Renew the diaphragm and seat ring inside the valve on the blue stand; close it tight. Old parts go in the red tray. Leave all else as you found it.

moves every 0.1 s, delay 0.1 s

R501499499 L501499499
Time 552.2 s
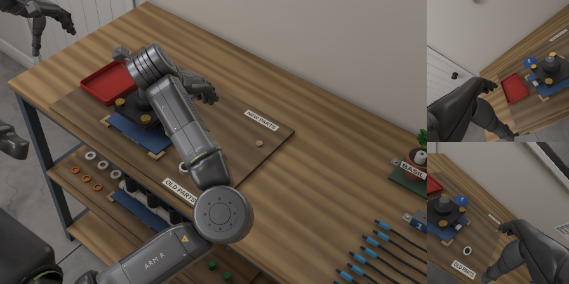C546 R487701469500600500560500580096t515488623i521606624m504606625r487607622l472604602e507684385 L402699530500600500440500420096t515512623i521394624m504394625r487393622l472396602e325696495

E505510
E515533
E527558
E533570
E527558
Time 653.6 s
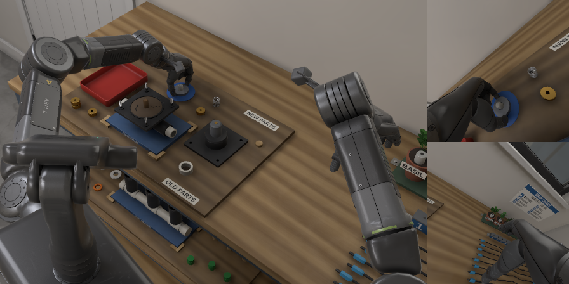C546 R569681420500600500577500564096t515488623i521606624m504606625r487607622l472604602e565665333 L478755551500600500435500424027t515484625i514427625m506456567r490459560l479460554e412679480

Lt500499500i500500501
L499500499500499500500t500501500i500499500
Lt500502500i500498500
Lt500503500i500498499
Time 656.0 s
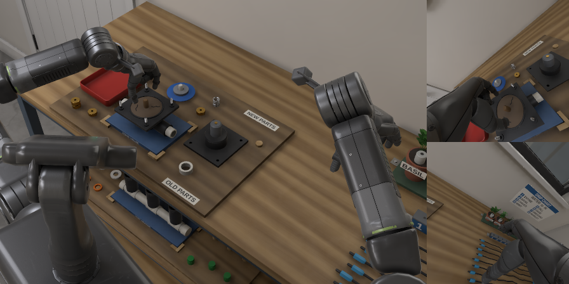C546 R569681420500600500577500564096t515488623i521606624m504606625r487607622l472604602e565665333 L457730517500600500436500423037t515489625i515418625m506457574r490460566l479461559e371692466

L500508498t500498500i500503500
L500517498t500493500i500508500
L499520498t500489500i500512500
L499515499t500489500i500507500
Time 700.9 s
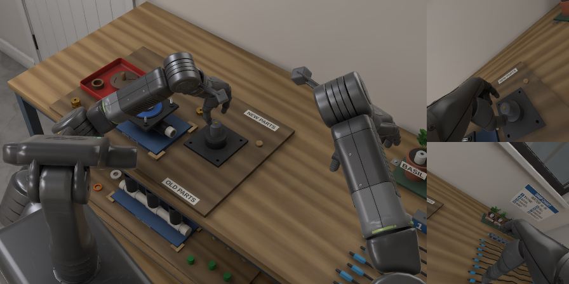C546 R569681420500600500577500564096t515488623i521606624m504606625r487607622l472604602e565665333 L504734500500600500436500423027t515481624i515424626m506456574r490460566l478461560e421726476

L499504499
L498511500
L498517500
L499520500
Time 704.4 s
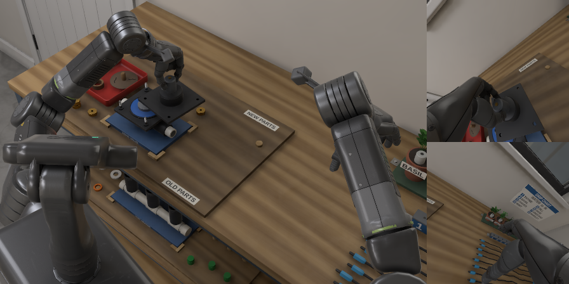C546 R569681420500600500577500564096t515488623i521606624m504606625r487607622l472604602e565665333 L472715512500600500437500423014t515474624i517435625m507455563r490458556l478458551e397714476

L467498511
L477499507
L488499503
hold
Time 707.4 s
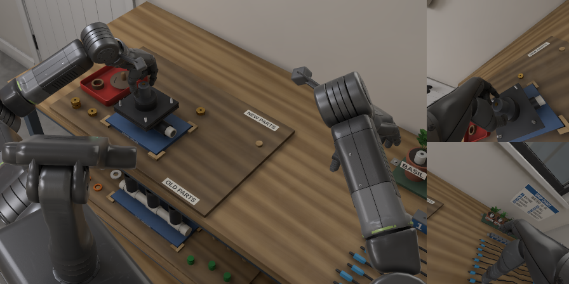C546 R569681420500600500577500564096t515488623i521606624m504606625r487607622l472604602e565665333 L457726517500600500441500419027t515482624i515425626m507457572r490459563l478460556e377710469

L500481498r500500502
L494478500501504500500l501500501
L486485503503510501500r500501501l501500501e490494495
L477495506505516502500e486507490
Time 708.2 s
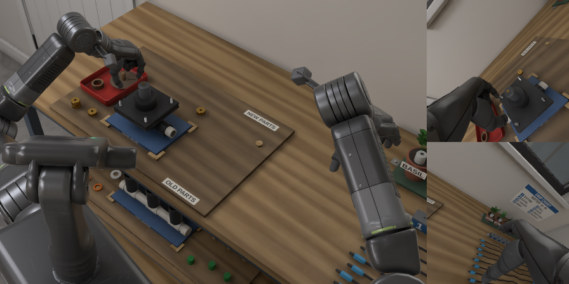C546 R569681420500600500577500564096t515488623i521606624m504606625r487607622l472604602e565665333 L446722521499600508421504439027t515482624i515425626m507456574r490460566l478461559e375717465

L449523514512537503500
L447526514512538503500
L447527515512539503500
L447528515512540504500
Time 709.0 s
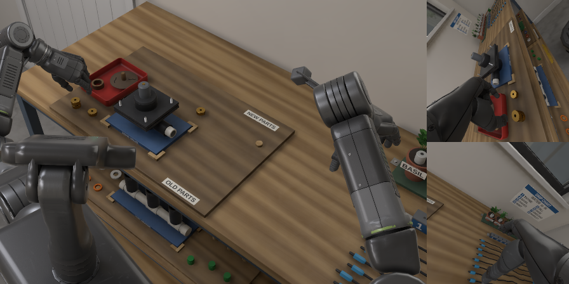C546 R569681420500600500577500564096t515488623i521606624m504606625r487607622l472604602e565665333 L406743533515593533407503536027t515482624i515425626m507456574r490460566l478461559e372725460

L495501501
L500498499500501501500
hold
L500499499500500500500
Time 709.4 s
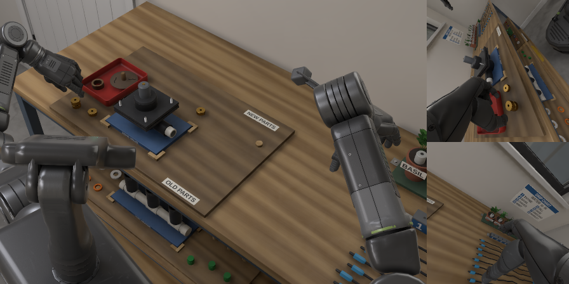C546 R569681420500600500577500564096t515488623i521606624m504606625r487607622l472604602e565665333 L403744534516593534409500542027t515482624i515425626m507456574r490460566l478461559e372724460

hold
hold
Le495495498
Le489488497
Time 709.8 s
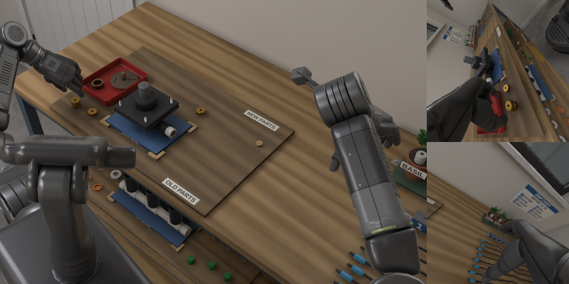C546 R569681420500600500577500564096t515488623i521606624m504606625r487607622l472604602e565665333 L403745534516593534409500542027t515482624i515425626m507456574r490460566l478461559e372724461

Le486484496
Le487483496
Le488483495
Le489481497
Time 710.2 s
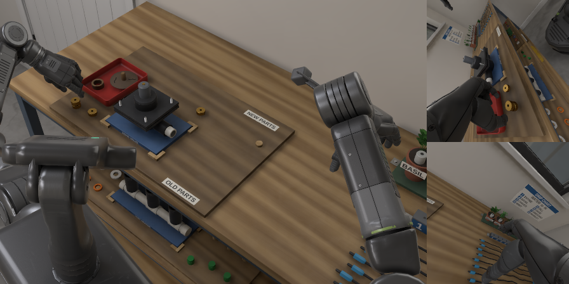C546 R569681420500600500577500564096t515488623i521606624m504606625r487607622l472604602e565665333 L403745534516593534409500542027t515482624i515425626m507456574r490460566l478461559e366717459

Le491483498
Le493485498
Le494485499
Le495486499
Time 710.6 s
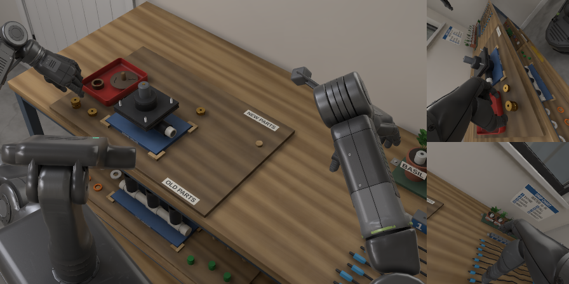C546 R569681420500600500577500564096t515488623i521606624m504606625r487607622l472604602e565665333 L403745534516593534409500542027t515482624i515425626m507456574r490460566l478461559e364712458

Le495486498
Le496487499
Le497487500
Le498488501
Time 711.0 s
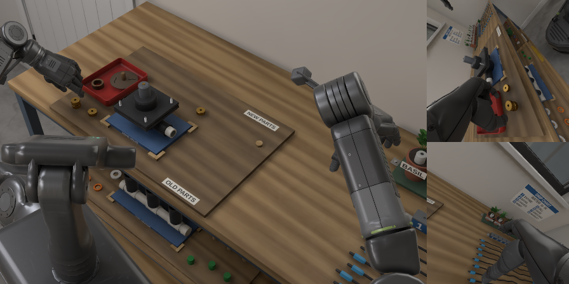C546 R569681420500600500577500564096t515488623i521606624m504606625r487607622l472604602e565665333 L403745534516593534409500542027t515482624i515425626m507456574r490460566l478461559e362707457

Le498489500
Le498489500
Le498489500
hold
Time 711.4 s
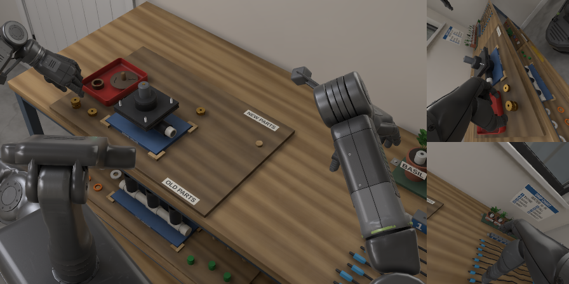C546 R569681420500600500577500564096t515488623i521606624m504606625r487607622l472604602e565665333 L403745534516593534409500542027t515482624i515425626m507456574r490460566l478461559e361701457

hold
hold
L500509499
L500518499
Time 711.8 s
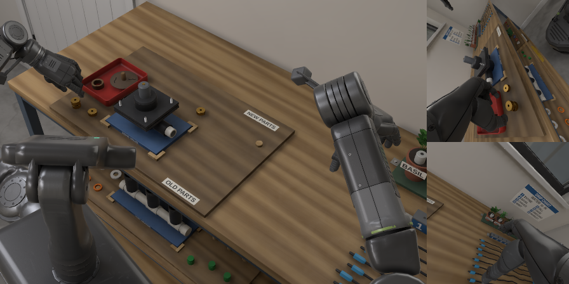C546 R569681420500600500577500564096t515488623i521606624m504606625r487607622l472604602e565665333 L403745534516593534409500542027t515482624i515425626m507456574r490460566l478461559e361701457

L500521499
L500515499
L500508499
hold
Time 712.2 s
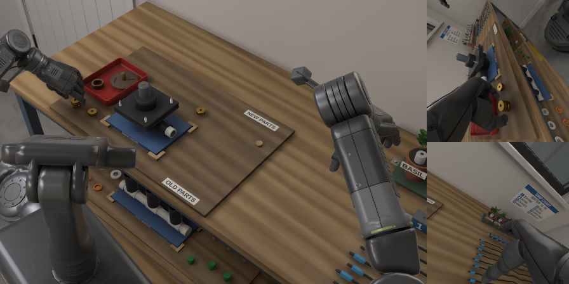C546 R569681420500600500577500564096t515488623i521606624m504606625r487607622l472604602e565665333 L403752534516593534409500542027t515482624i515425626m507456574r490460566l478461559e361701457

hold
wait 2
Lt500497500i500504500
Lt500495500i500506500
Lt500495500i500506500
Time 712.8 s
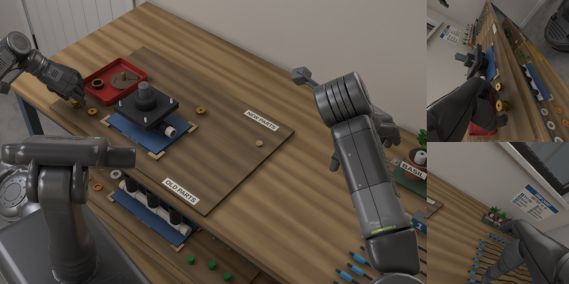C546 R569681420500600500577500564096t515488623i521606624m504606625r487607622l472604602e565665333 L403753534516593534409500542024t515480624i515427626m507456574r490460566l478461559e361701457

Lt500495500i500506500
Lt500496500i500506500
Lt500496500i500506500
Lt500495500i501506500
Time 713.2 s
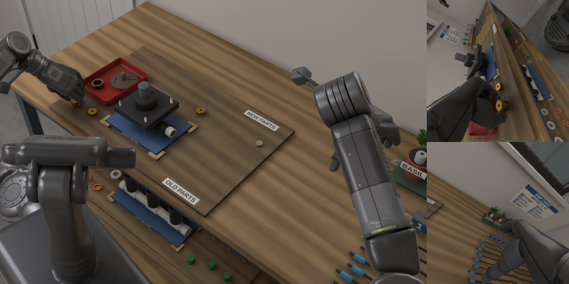C546 R569681420500600500577500564096t515488623i521606624m504606625r487607622l472604602e565665333 L403753534516593534409500542015t515475625i515434626m507456574r490460566l478461559e361701457

Lt500495500i501507500
Lt500499499i500503499
Lt500494498i500507497m500500499r500500499
Lt501488497i502512496m500500497r500500497l501499498
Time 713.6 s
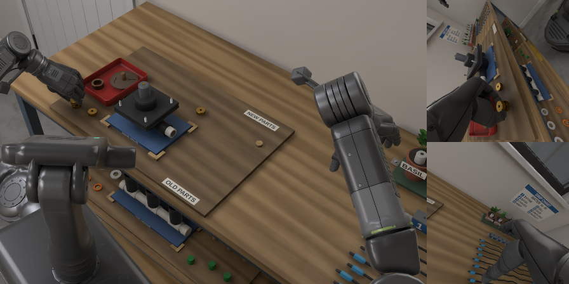C546 R569681420500600500577500564096t515488623i521606624m504606625r487607622l472604602e565665333 L403753534516593534409500542012t515473625i515438626m507456574r490460566l478461559e361701457

Lt501484496i502514495l501499497
L501498499m500500497r500500497
L501494499m500500497r500500497l501499498e501504499
L502489498i502514496m500500497r500500497l501499498e500505499
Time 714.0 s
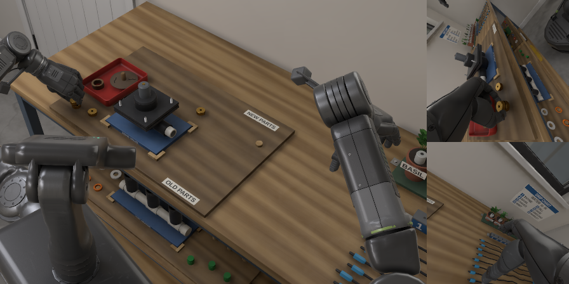C546 R569681420500600500577500564096t515488623i521606624m504606625r487607622l472604602e565665333 L403753534516593534409500542010t515472624i515439625m507456571r490460563l479460557e361701457

L508477494500497500500m500500497r500500497l500500498e497509496
L516468489500494501500m500500497r500499497l500500498e495513493
L528463481500491500500e494520490
L538466475500489500500m500500497r500499497l500499498e493517488
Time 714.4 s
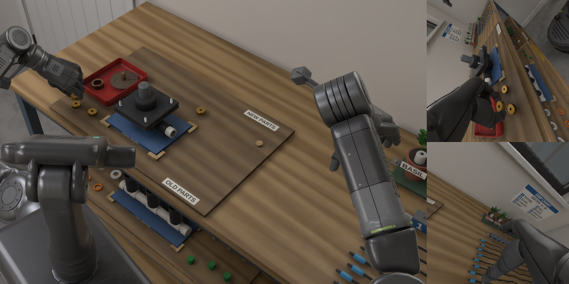C546 R569681420500600500577500564096t515488623i521606624m504606625r487607622l472604602e565665333 L407744532514593535407500538010t515472624i515439626m507456567r490459559l479460554e359707454

L544471471500488500500e494510491
L547476470500488500500m500500497r500499498l500499498e495504493
L548481469500487500500e498499498
L549483468500487499500
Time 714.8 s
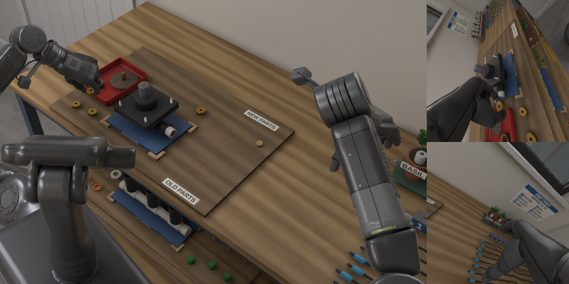C546 R569681420500600500577500564096t515488623i521606624m504606625r487607622l472604602e565665333 L424733521508593537402499522010t515472624i515439626m507456564r490459556l478459552e357709452

L550485467499487499500m500499499r500498499
L549487468500488499500
L550489467500488500500
L549493468500488500500
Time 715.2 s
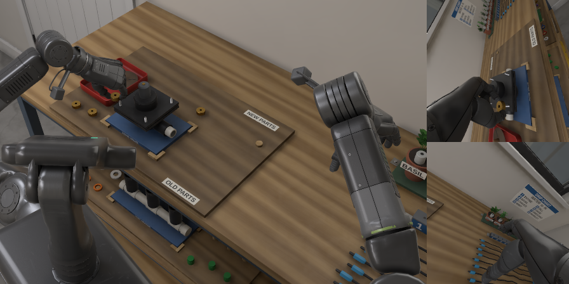C546 R569681420500600500577500564096t515488623i521606624m504606625r487607622l472604602e565665333 L444728509501592538400499505010t515472624i515439626m507455562r490457556l478458551e360706455

L540497473499490499500
L530502480500492499500
L516503488
hold
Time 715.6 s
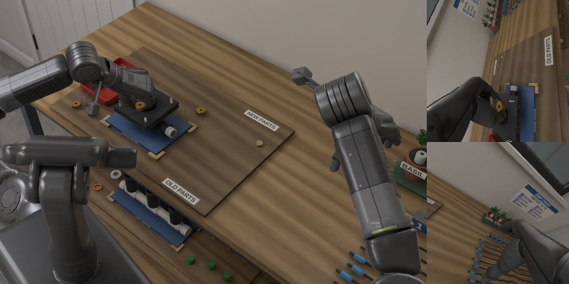C546 R569681420500600500577500564096t515488623i521606624m504606625r487607622l472604602e565665333 L458728500496592538400499492010t515472624i515439626m507455562r490457556l478458551e364700461

hold
hold
L500498499
L500502499
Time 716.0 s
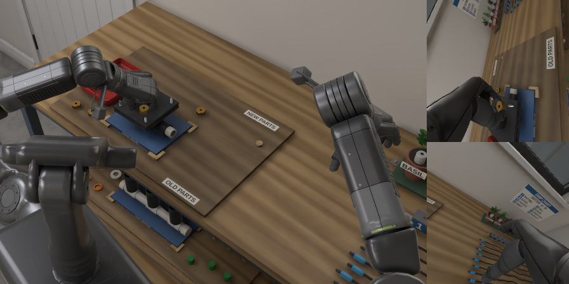C546 R569681420500600500577500564096t515488623i521606624m504606625r487607622l472604602e565665333 L459728499497592538400500492010t515472624i515439626m507455562r490457556l478458551e364700461

L501510499
L500517499
L500518499
L500513499
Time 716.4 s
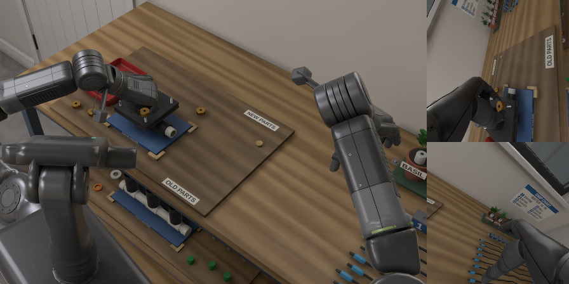C546 R569681420500600500577500564096t515488623i521606624m504606625r487607622l472604602e565665333 L459733499497593538400500492010t515472624i515439626m507455562r490457556l478458551e364701460

hold
L500501499
hold
hold
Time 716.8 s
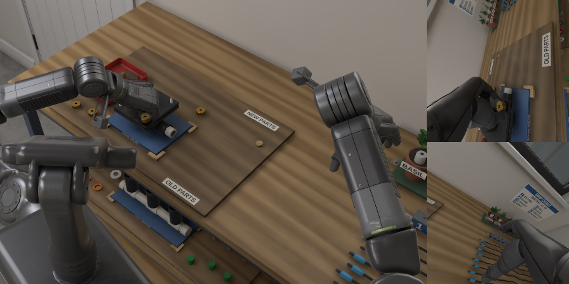C546 R569681420500600500577500564096t515488623i521606624m504606625r487607622l472604602e565665333 L459735499497592538400500492011t516472624i515439626m507455562r490457556l478458551e363702459

L500499499500499500500t500492498i501507498
L500499500500498500500t500501500i500501500
Li500499500
Lt500502500i500499500
L500499499t500502500i500498500
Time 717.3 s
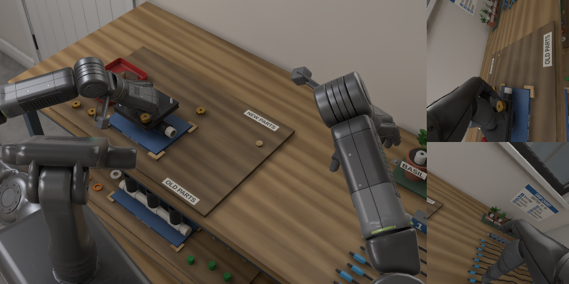C546 R569681420500600500577500564096t515488623i521606624m504606625r487607622l472604602e565665333 L459735500496593538401500490013t516474624i515437626m507455562r490457556l478458551e363702460

L500499500t500503500i500498500
L499499507i500497500
L497499514499501500500t499500500i500496500m500500502r500501502l500501501
L491499513t500499500m500501506r500502504l501502503
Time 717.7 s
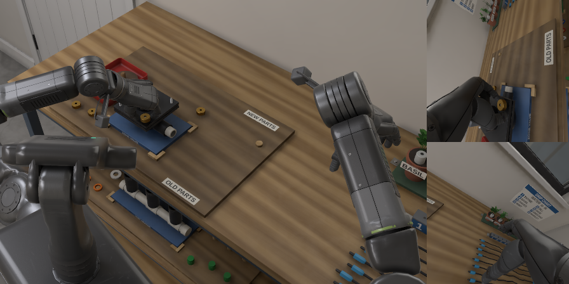C546 R569681420500600500577500564096t515488623i521606624m504606625r487607622l472604602e565665333 L459735501496593538401500490017t516476624i515434626m507455562r490457556l478458551e364702460

L486498504t500498500i500499499r500503505l501502506
L490498491t500499500m499500506r500502506l500500504
L498498480m499500503r500500504l500500502
L501499474r500500504l500500502
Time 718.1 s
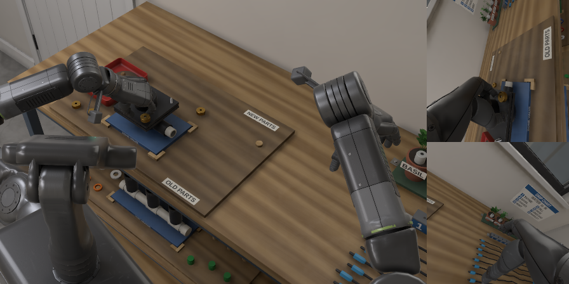C546 R569681420500600500577500564096t515488623i521606624m504606625r487607622l472604602e565665333 L455735502497593537400500491017t515475624i515430625m506456569r490460562l478460556e362704458

L501500472m500500502
L513499481i502509499m500500502
L526499494i501510499m500500502l501500501
L522499510i500503500m500500502
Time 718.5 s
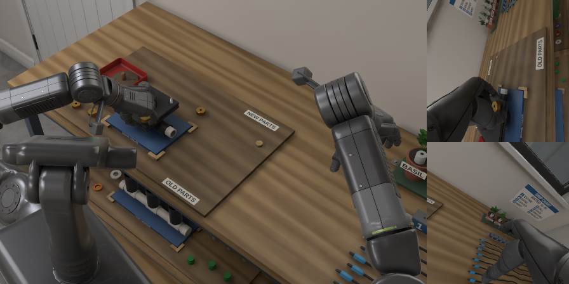C546 R569681420500600500577500564096t515488623i521606624m504606625r487607622l472604602e565665333 L460735495496593537400500491016t515475624i516433625m506456572r490460565l478460558e364702460

L508500519i499500500r500500501l500500501
L501499524m500500502
L499500526t494497499i500499500
L487501518501501499500t492492499
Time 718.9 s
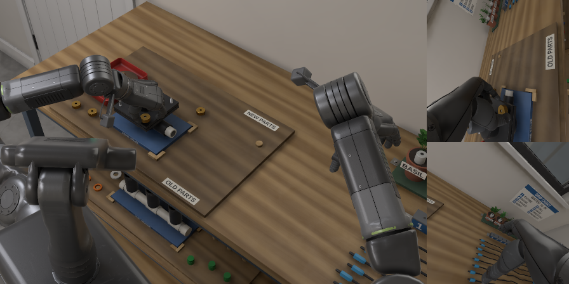C546 R569681420500600500577500564096t515488623i521606624m504606625r487607622l472604602e565665333 L462735501496593536400499490024t520483625i515433625m506456574r490460566l478461559e366699462

L475500505t494489498
L478498489t499497500
L492498478t501500500
L500498473
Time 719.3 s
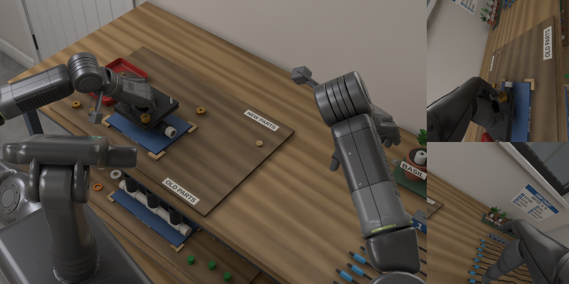C546 R569681420500600500577500564096t515488623i521606624m504606625r487607622l472604602e565665333 L455736502497593538400500491017t514473624i514428626m506456574r490460566l478461559e361705457

L502499472
L513499481i502509499
L526499495i501509499
L522499510i500502500
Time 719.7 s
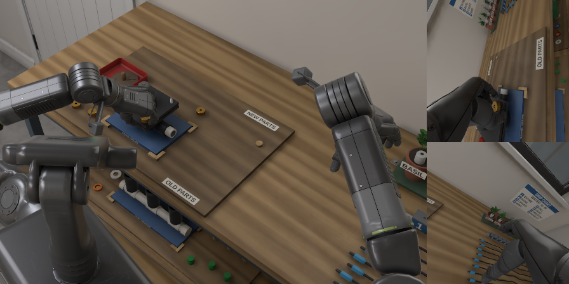C546 R569681420500600500577500564096t515488623i521606624m504606625r487607622l472604602e565665333 L458736494497593537400500491015t514474624i515432625m506456574r490460566l478461559e361706457

L508500520
L501499524i499498500
L499500526
L488501518t492492499
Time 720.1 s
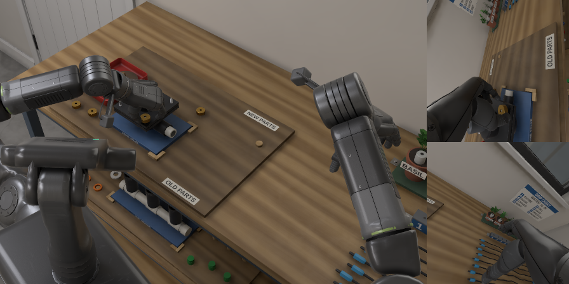C546 R568681420500600500577500564096t515488623i521606624m504606625r487607622l472604602e565665333 L462735502496593537400500491023t517482625i515432625m506456574r490460566l478460559e366699462

L475500505t495490499
L478499489t499497500
L492498478t501500500
L500498473t502501500
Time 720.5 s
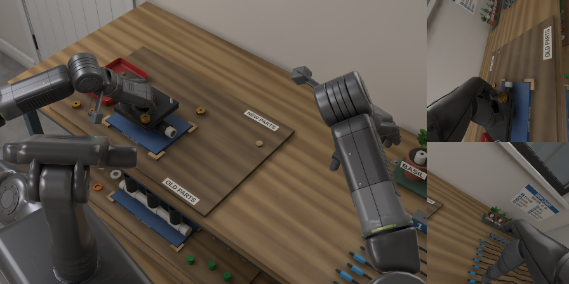C546 R569681420500600500577500564096t515488623i521606624m504606625r487607622l472604602e565665333 L455736502497593538400501491017t514473624i514427626m506456574r490460566l478460559e362706457

L501499472i501505499
L513499482i502509499
L526499495i501509499
L523499510i500502500
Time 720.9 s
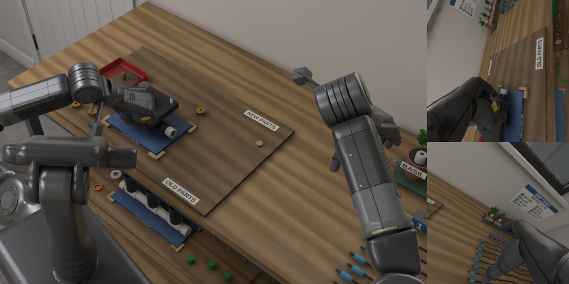C546 R569681420500600500577500564096t515488623i521606624m504606625r487607622l472604602e565665333 L458736494497593537400500491015t515474624i515432625m506456574r490460566l478460559e361706457

L508500519
L500499524t499500500i500499500
L498500527t493498500i500499500
L487501519t490493499
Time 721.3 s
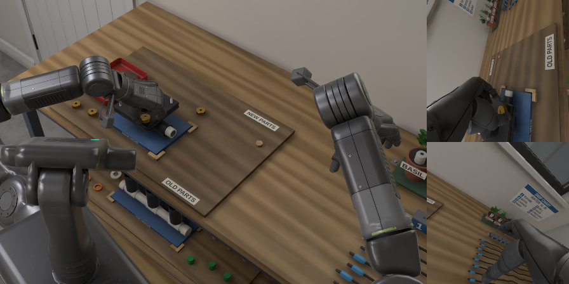C546 R568681419500600500577500564096t515488623i521606624m504606625r487607622l472604602e565665333 L461735502496593537400500491023t519482625i515433625m506456574r490460566l478460559e366700462

L475501506t493490498e483518483
L478499489t499497499
L492498478t502500500
L500498472
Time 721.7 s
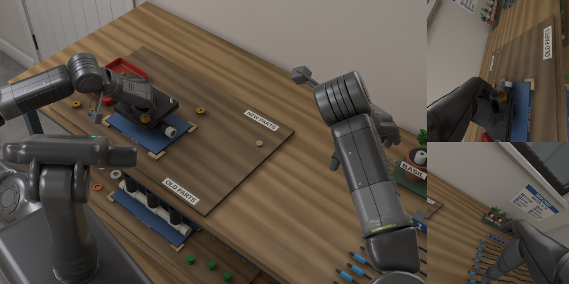C546 R569681420500600500577500564096t515488623i521606624m504606625r487607622l472604602e565665333 L455736503497593537400500491015t513473624i515431626m506456574r490460566l478460559e362705458

L501499472
L513499482i501509499
L526499496i501509499
L523499510i500502500
